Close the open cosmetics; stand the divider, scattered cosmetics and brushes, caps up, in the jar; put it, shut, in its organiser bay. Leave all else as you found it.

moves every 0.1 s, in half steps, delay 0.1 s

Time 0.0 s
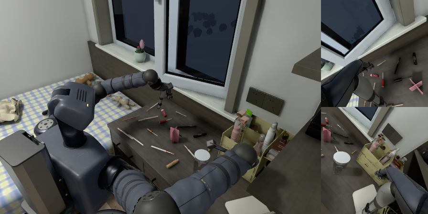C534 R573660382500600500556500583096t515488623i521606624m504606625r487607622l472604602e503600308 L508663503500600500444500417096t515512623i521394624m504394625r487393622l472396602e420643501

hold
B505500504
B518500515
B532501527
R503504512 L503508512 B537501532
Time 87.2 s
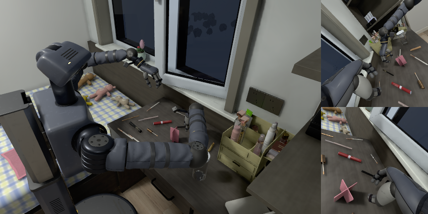C534 R539696490491600501509500600032t515523625i523570626m507571625r490540566l479539559e534642386 L492654533523597489412525541035t515479625i523427626m506429625r490460566l479461560e382624550

Lt500529499i495472499m500526459
Lt501526497i494478496m500517461
Lt500515497i497488497m501505474
Li497495498m501500489
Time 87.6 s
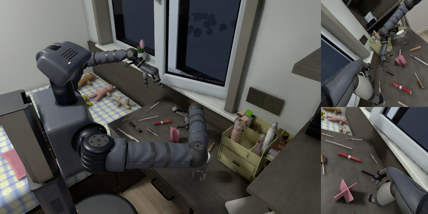C534 R539696490491600501509500600032t515523625i523570626m507571625r490540566l479539559e534642386 L492654533523597489412525541068t515510624i517397625m506457579r490460566l479461560e382624550

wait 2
Lm500500499
Rt500499500i500502500m500499500
Rt500492501i499510502m499492496
Rt500479501i496523501m498476477
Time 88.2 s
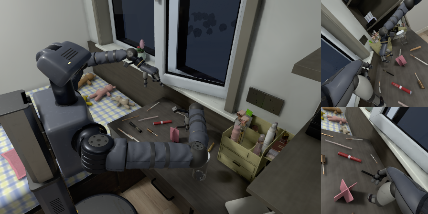C534 R539696490491600501509500600033t515523625i523572626m507570625r490540566l479539559e534642386 L492654533523597489412525541072t515512623i515394624m506456574r490460566l479461560e382624550

Rt500471499i495529498m499476462
Rt500474497i494523496m499486462
Ri495513497m501496475
Ri497505498m501498491
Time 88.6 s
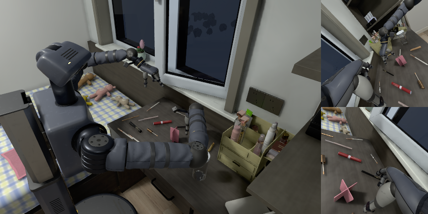C534 R539696490491600501509500600067t515492624i517603624m505544583r490540566l479539559e534642386 L492654533523597489412525541072t515512623i515394624m506456574r490460566l479461560e382624550

Rm501499494
hold
R503492497500506500500t500512501i499495501 L504506500499496502500t500492502i500508502
R510478492501516503500t501516500i500488501 L513514501501488503500t500489502i500512502
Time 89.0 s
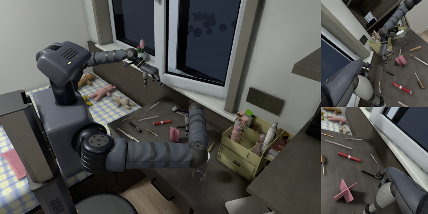C534 R539696490491600501510500600069t515489623i516602625m506543574r490540566l479539559e534642386 L492654533523597490412525541071t515512623i515394624m506456574r490460566l479461560e382624550

R521472483502530505500t501514497i500490500 L523526502502476505500t500488501i500513501
R531476475502550505500t500510492i500494498 L533536504500466509500t500490498i500512494
R536486470502564505500t501512484i500493489 L539542507500460509500t500491493i500511488
R538492469502570505500t501510486i501489482 L542544510500458509500t500490487i501512483
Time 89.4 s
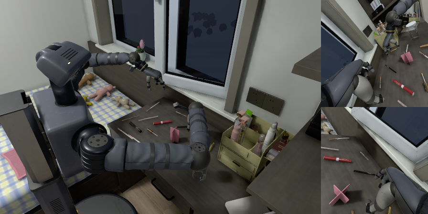C534 R546690485488599506544500590039t516511616i515586623m507543574r490540566l479539559e535638380 L498662534518598495403519518044t515495623i515416619m506456574r490460566l479461560e388623550

R537496471503572503500t501511491i501490485 L543546511500456509500t501490484i501510488
R537500473501574503500t500510497i501491492e501494494 L544548514499454508500t501488488i501510494
R536506475500574500500t500504499i500497499e500494509 L546550514499452508500t501487494i501508499
R535508476498574499500t500503499i500499499m500500499r500500499 L550556516499450508500e573500489
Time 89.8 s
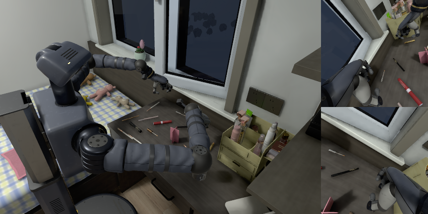C534 R553690479491599512581500558022t517522607i517574608m507543574r490540566l479539559e535637377 L507671537513599499402513489025t516482607i517427608m506456574r490460566l479461560e396622550

R534512478496574498500t500499500i500496500m500501500r499500500 L553560520498446510500t500500499i500501499
R533516480492574499500t500501500i500495500 L554564522498444510500t500500499i500502499m500500497r500500497l500499498
R532520482489574500500t500502500i500495500m500500501 L555570523499442508500t500501500i500501500m500501500r499500500l501500500
R531524485488574501500t500502499i500498499 L557574524499440508500t501497501m500500501r500500501l500500501
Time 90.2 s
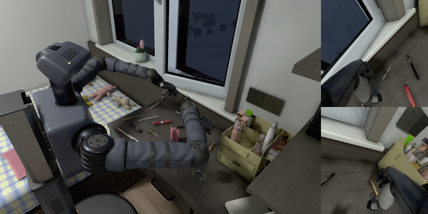C534 R561693474500599512600500506019t517523606i517570608m507544574r490540566l478539559e534638384 L518685541506600501413506450018t516477606i517431607m506456573r490460565l478461558e413624546

R528530486488572503500t501506499i501495498m500500497r501500497l501500498e482510578 L551570523497446507500t500499500i500502500m500500501r500500501l500500501
R525534487487566505500t500499500i500499500m499500500r501500500l501500500 L542564519498458505500t500498500i500500501m500500501
R519536491489550504500t500501499i500496499m500500499r500500499l500500499 L527554512498470504500t500499499i500502500m500500499e553524465
R511540494492532503500t500499501i500502501m500500502r500500501l500500501 L515542507499484502500t500499500i500499500m500500501
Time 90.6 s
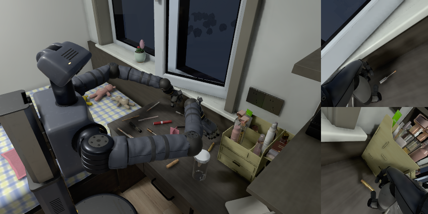C534 R568700471501600503590501456014t517526606i517567607m506544573r490540565l479539559e531641400 L529700546501600500437500423016t517475606i517432608m506457574r490460566l478461560e432632537

R506528496496516500500m500500501r500500501 L507526503
R501514498 Lm500500501
R500502500500500500500
hold
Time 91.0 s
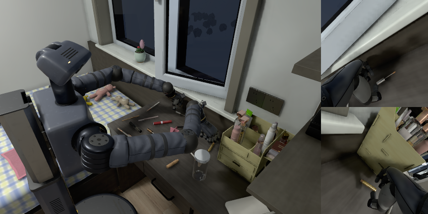C534 R569705470500600500584500446015t517526607i517568608m506543574r490540566l479539559e528644406 L530704547500600500440500420015t517474606i517432608m506457575r490460566l478461559e436635534

L500500500
hold
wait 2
R506520492 L500522504
R512540483 L502544510
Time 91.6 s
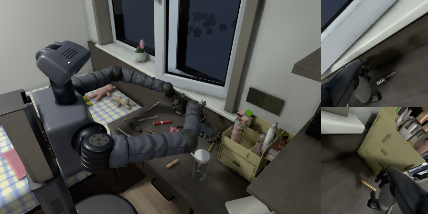C534 R569705470500600500585500447015t517526607i517568608m506543574r490540566l479539559e528644406 L530705547501600500440500420015t517474606i517432607m506457575r490460566l478461559e436635534

R515550482 L504552511
R510546487 L506546507
R503538493 L503538503
R502526496 L499526502
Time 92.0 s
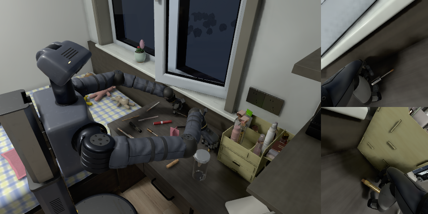C534 R571715467500600500585500447015t517526607i517568608m506543574r490540566l479539559e527649405 L531716549500600499440500420015t517474606i517432607m506457575r490460566l478461559e438641532

R501514498 L500512500
hold
L500500500
Rt500504499i500496500 Lt501496500i501504500
Rt500505499i500495500 Lt501495500i501505500
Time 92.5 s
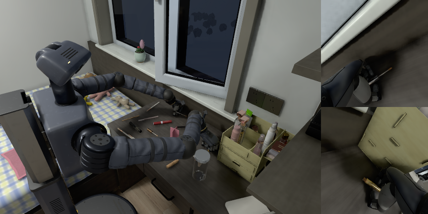C534 R572718466500600500585500447015t517526607i517568608m506543574r490540566l479539559e527651405 L531718549500600500440500420015t517474606i517432607m506457575r490460566l478461559e439644531

Rt500505500i500495500 Li500505500
Ri500495500 Li500505500
Ri500495500 Lt500499500i500505500
Rt500501500i500495500 Lt500498500i501505500
